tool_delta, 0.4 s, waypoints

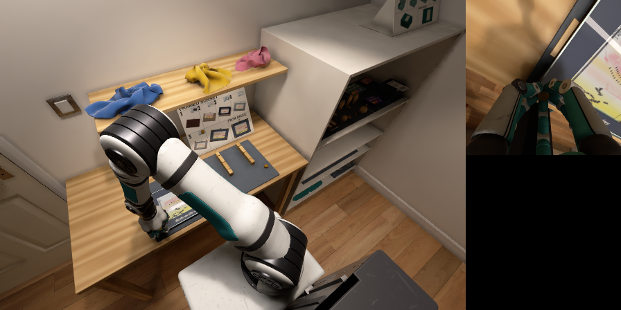R -313 868 316, 0 100 0, 98 0 18, 15, tips 0 -15 146, 14 -5 146, 9 12 146, -10 13 146, -16 -5 146. Base. Head -32 50. Camera 911, 0 77 64, 100 0 0

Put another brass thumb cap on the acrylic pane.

R500500502500500543485t500509495i491503495m491492494r506489493l512503493 B500500500 E501500
